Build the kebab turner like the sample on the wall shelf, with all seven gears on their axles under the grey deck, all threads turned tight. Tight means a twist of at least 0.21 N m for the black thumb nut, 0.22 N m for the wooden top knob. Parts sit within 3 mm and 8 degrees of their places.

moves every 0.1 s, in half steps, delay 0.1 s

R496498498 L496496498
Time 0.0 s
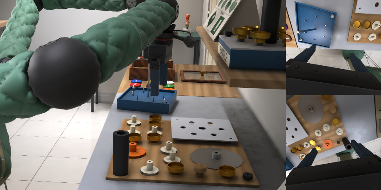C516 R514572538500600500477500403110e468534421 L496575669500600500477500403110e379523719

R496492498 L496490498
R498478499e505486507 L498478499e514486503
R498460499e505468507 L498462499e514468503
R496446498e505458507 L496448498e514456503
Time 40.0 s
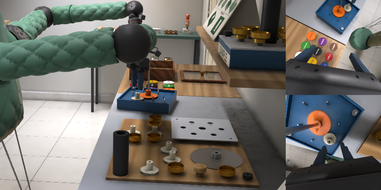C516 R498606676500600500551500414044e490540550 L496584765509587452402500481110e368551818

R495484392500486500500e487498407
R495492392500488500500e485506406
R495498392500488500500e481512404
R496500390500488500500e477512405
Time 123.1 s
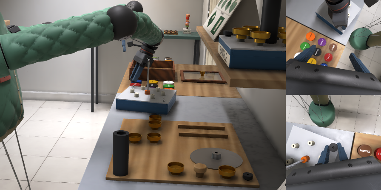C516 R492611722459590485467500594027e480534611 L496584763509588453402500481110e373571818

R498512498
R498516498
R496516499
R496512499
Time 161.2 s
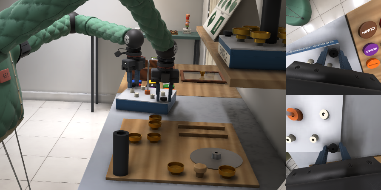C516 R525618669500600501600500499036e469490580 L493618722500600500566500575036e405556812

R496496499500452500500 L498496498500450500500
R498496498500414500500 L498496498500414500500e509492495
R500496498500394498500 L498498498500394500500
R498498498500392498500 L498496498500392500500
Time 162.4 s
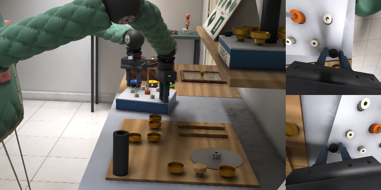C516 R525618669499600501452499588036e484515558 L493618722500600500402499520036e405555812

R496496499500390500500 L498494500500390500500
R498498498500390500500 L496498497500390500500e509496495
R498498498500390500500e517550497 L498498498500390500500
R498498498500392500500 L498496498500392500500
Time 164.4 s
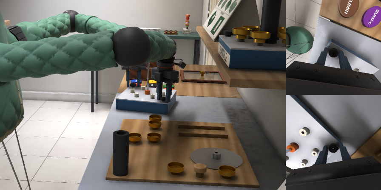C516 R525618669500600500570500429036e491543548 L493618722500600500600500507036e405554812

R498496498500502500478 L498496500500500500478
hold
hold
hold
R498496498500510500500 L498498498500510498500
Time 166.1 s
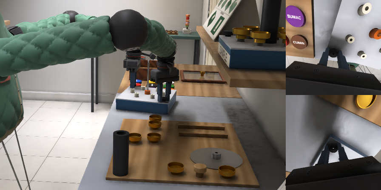C516 R525618669500600500406500465026e488529552 L493618722500600500467500406027e405554812

R496498497498608502500 L499498496500608500500
R496498497498608502500 L499498496500610500500
R496498497500608502500e494476527 L499498496500610502500e509498497
R496498497500610500500 L499498496500610502500
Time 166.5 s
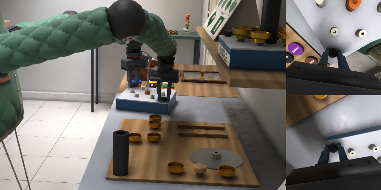C516 R525618669499600500409499542026e486522555 L493618722500600501410500457027e405555812

R496498497500608500500 L499498496500606502500
R496498497500606502500 L499498496498606502500e506500499
R496498497500608502500 L499498496500608502500
R496498497500608502500e487470540 L499498496500608500500
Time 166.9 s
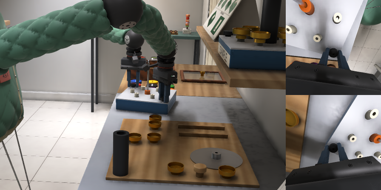C516 R525618669499600501465499594026e483514559 L493618722500600500406500533027e405555812

R496498497500608502500 L499498496500610500500e507496497
R496498497498606500500 L497498495500608500500
R496498497498608500500 L499498496500608500500
R496498497498608502500 L497498495500606502500
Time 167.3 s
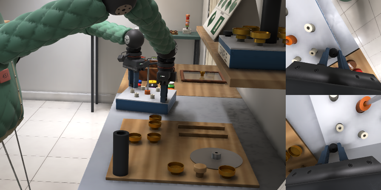C516 R525618669500600501541499591026e478504566 L493618722500600501457500590027e405555812

R496498497500610502500 L497498495500610502500e509496497
R496498497498608502500 L499498496500608500500
R496498497498606500500 L499498496500608500500
R498498498498600500500 L496498497500600500500
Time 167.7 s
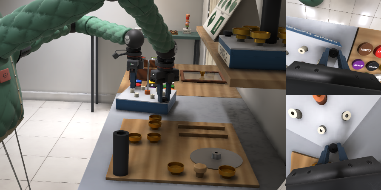C516 R525618669500600501594500534026e472495575 L493618722500600500534499594027e405555812

R498498498500558500500 L498498498500558500500
R498498498500522500500 L499498496500522500500
L499498496500504500500
hold
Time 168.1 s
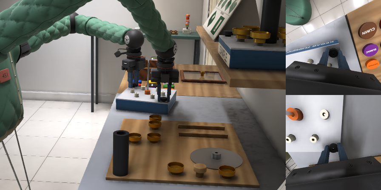C516 R525618669500600501600500499026e470492578 L493618722500600500565499576027e405556812

hold
R498498500500500500510 L496498497500500500510
L496498497500500500509
hold
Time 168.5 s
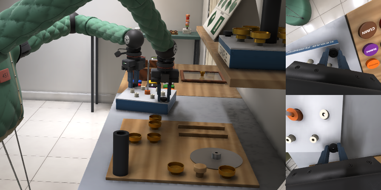C516 R525618669500600501600500498027e470491578 L493618722500600500566499576036e405556812

hold
R498496498500488500500 L498496498500488500500
R496496497500450500500 L498496498500450500500e507490497
R496496497500414500500 L498496498500414500500
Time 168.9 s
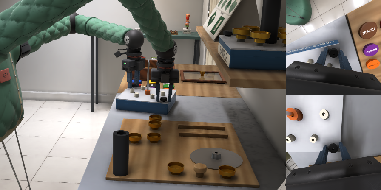C516 R525618669500600501600500505036e471493576 L493618722500600500560500580036e405555812

R498498498500394500500 L498496498500394500500
R500496498500394500500e537556470 L498498498500392500500
R498498500500392500500 L498498500500392500500
R496498499502392498500 L496496499500394500500
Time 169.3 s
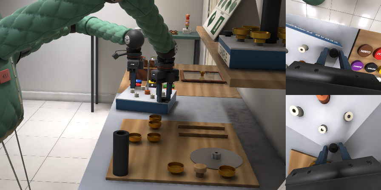C516 R526618669499600500570500571036e477502568 L493618722500600500490500599036e405555812

R496498499502390498500 L496498499500392500500e507498497
R498496498500392500500 L498496498502392500500
R498498498500392500500 L500496498502390500500
R498498498502392500500e525556486 L498496498500390500500
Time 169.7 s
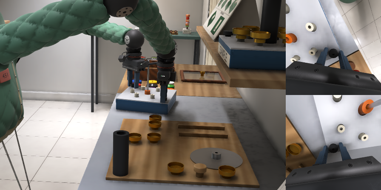C516 R525618669499600500499500600036e482513560 L493618722500600500423499564036e406555812

R498498498502390500500 L498498500500390500500
R496496499500392498500 L496496499500392498500e507492495
R496500499500392498500 L498496498502390500500
R498496498502390500500e517550493 L498496498500390500500
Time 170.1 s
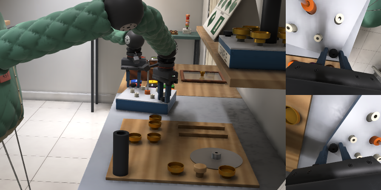C516 R525618669500600500428500570036e485521556 L493619722500600500400500490036e405554812

R498498498502392500500 L498498498500392500500
R498496500500394500500 L496498499500394500500
R496498499500390498500 L496496497500390500500
R498496498500390500500e512542500 L498496498500390500500e509496497
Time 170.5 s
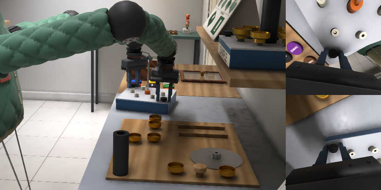C516 R525618669499600500400499499036e488529553 L493619722500600500436500423036e405555812

R498498498500390500500 L498498498500390500500
R498496498500392500500 L498496498500392500500
R496498497502392500500e510540502 L498496498500392500500
R498496498502394500500 L498496498502394500500e509492497
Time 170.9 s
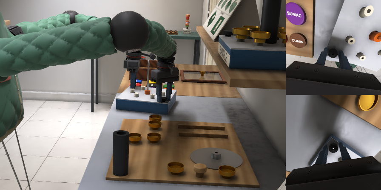C516 R525618669499600499431499428036e489535551 L493618722500600500511500401036e405555812

R498498500500394500500 L498496500502394500500
R498498500500390498500e509536508 L498496498500390500500
R498496500500390498500 L498498500500390500500
R496498497500392500500e507528507 L496498499500392500500
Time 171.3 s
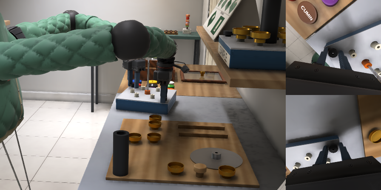C516 R525618669500600500502500400036e490540549 L493618722500600500578500437036e405554812

R498498498500394500500 L496496497500394498500
R498496498500402500500 L498496498500400498500
R498498498500440500500 L498496498500440500500
hold
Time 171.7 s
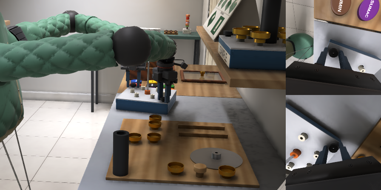C516 R525618669500600500567500426036e491544548 L493618722500600500600500504036e405555812

hold
R498496498500500500478 L498498498500500500478
hold
hold
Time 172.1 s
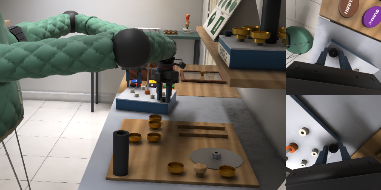C516 R525618669500600500570500429034e491544548 L493619722500600500600500508028e405555812

hold
hold
R498496498500530500500 L498496500500528500500e507492497
R498498498500574500500e500492514 L498496500500570500500
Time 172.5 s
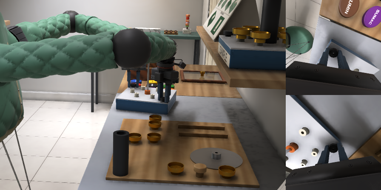C516 R525618669500600500565500424026e491544549 L493619722500600500600500501027e405554812

R498498498500604500500 L498496500500600500500
R498498498500614500500 L498496500500610500500
R498498498500614500500e499486518 L498496498500612500500
R498498498500614500500 L500498498500612500500
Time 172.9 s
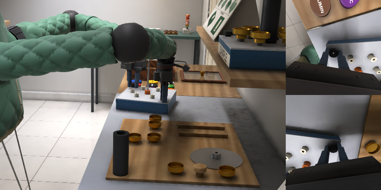C516 R525619669500600500491500400026e490539550 L493619722500600500573500432027e405555812

R498498498500614500500 L500498498500610500500e509494497
R498498498500616500500 L500498498500612500500
R496498497498614500500e496478522 L500498498500612500500
R496498497498612500500 L500498498500610500500
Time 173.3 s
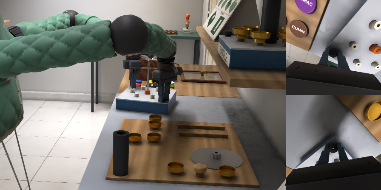C516 R525619669500600500421500439026e489533551 L493619722499600500503500400027e405554812

R496498497498614502500 L501498496498612500500
R496498497500614502500e496478524 L501498496498612500500e507498495
R496498497500616502500 L501498496500612500500
R496498497500614502500 L501498496500610500500
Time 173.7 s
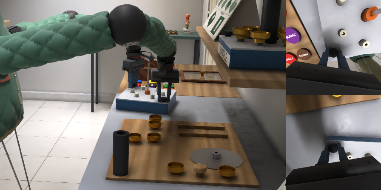C516 R525619669500600500401499516026e487526553 L493619722500600501431500428027e405554812

R496500497500614502500e493474529 L501498494500612500500
R496500497500618502500 L499498494498614500500
R496500497500616502500 L499498494498612500500e509496495
R496500497500616502500 L499500494500612502500
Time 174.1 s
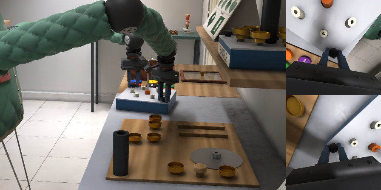C516 R525619669500600501446499584026e485518557 L493619722500600501400500499027e405555812

R496500497500614502500 L499500494500602502500
R496500497500612502500 L499500496500582502500
R496500497500614502500e485466544 L499500496500570500500
R496500499498614502500 L498500498500564500500
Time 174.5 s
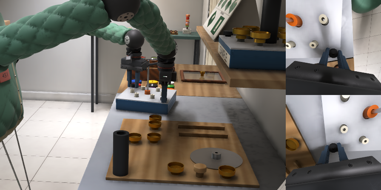C516 R526619669499600501525499597026e481509562 L493619722500600500418500557026e405555812

R496500499498600500500 L498500498500562500500e507494497
R496500499498582500500 L500500498500566500500
R496500497500568500500 L500500498500568500500
R496500499500564500500 L500500498500566500500
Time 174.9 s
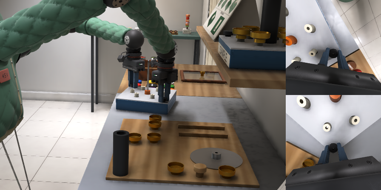C516 R526619669500600500576500565025e477501569 L493619722500600500450500586026e405555812

R496500499500564500500 L501500496500550500500
R496500499502566500500 L499500496500528500500
R496500499502568500500
R498502500500566500500
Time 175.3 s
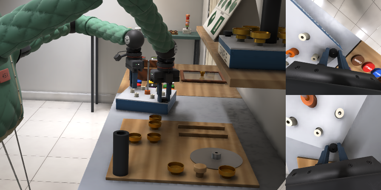C516 R525619669500600500597500525027e473496574 L493619722500600500469500595027e405555812

R498502500500550500500
hold
hold
R498500498502502500510 L499500496500504500510
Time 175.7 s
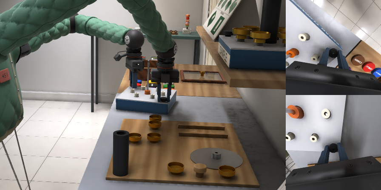C516 R525619669500600500600500504027e471494577 L493619722500600500470500595027e405555812

R498500498502502500509
hold
R498502498500500500500
R498502500
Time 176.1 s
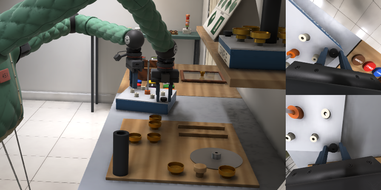C516 R525619669500600501600500503036e471493577 L493619722500600500471500596037e405555812

hold
hold
hold
R498500500500492500500
R498502500502456500500
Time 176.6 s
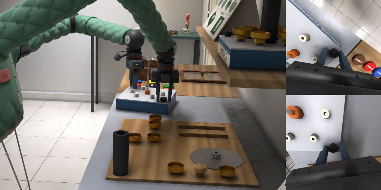C516 R525619669500600500600500504036e471494577 L493619722500600500471500596037e405555812

R496502497502416500500
R496502497502394500500
R498502502502392500500
R498502502502388500500 L496500499
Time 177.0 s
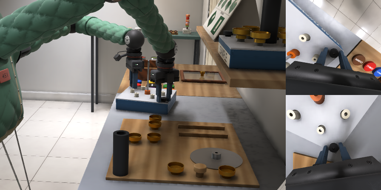C516 R525619669500600500576500565036e477502568 L493619722500600500471500596037e405555812

R496502501502388500500
R498502500502390500500e530558479
R498502498502392500500
R498502500502390498500
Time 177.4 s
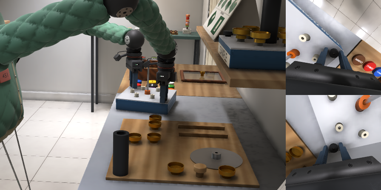C516 R525619669499600500506500600036e482511561 L493619722500600500471500596036e405555812

R500502498502392498500
R500502498502392498500
R500502500502398498500
R500502500502434500500
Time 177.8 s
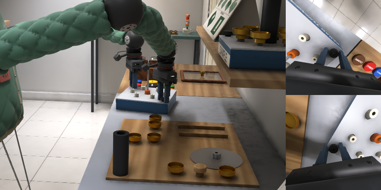C516 R525619669499600500435500576036e485520556 L493619722500600500471500596037e405555812

R500502500502476500500
hold
hold
R498502500502500500478
